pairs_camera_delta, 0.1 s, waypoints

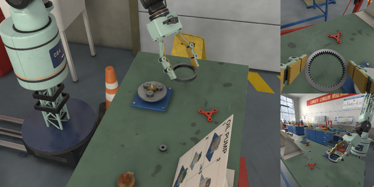R 188 -106 1391, 42 90 9, -81 42 -40, 115. Camera 952, -5 -75 -66

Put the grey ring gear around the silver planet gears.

position x=-29 y=+3 z=-16 rotation rx=-0.2 ry=-1.2 rz=-0.5 grip=-12
